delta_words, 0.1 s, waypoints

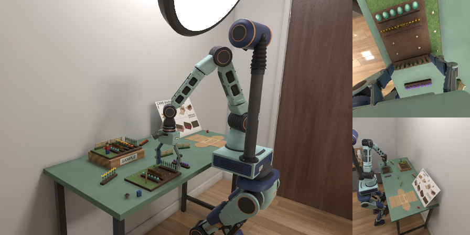R -24 515 1188, 0 100 -1, -80 0 59, 115. Base. Camera 554, 1 22 98, 100 -3 0

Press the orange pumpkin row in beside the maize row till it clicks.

R up 1 near 1 tipaway 0 B500500500
